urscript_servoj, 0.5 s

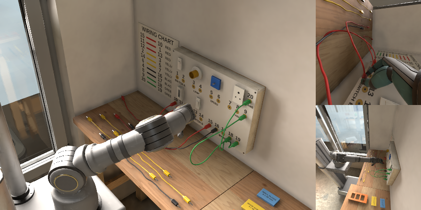R joints 39 63 58 89 -2 14 -123, 634 122 130, 70 3 -71, -4 100 0, 1, tips 13 31 104, 13 50 106, 5 37 53. Torso joints 574. Base. Camera -183 -690 993, 52 64 -57, 77 -63 0
servoj([0.6730, 1.0918, 1.0150, 1.5557, -0.0305, 0.2528, -2.1429])
rq_move(253)
set_thumb([0.013, 0.031, 0.104])
set_index([0.013, 0.050, 0.106])
set_middle([0.005, 0.037, 0.053])
set_torso([0.574])
set_base([0.000, 0.000, 0.0000])

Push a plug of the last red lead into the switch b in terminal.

servoj([0.6621, 1.1029, 1.0109, 1.5168, -0.0340, 0.2773, -2.1435])
rq_move(255)
set_thumb([0.014, 0.040, 0.101])
set_index([0.015, 0.040, 0.103])
set_middle([0.005, 0.038, 0.053])
set_base([0.000, 0.000, -0.0001])
